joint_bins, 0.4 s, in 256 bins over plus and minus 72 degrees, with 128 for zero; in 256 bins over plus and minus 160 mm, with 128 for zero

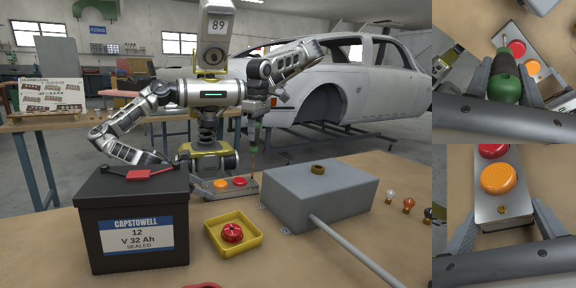R joints 41 50 -55 99 -68 59 -69, 416 -92 27, -4 84 -54, 100 5 0, 71. L joints 128 23 -115 101 -58 78 105, 406 75 204, 0 2 -100, 62 -78 -1, 33. Torso joints 475. Base. Camera 1065 -221 426, -91 23 -34, 23 97 2

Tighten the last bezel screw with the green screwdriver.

128 128 128 128 128 128 128 138 118 133 141 130 119 136 47 3 128 128 128 128
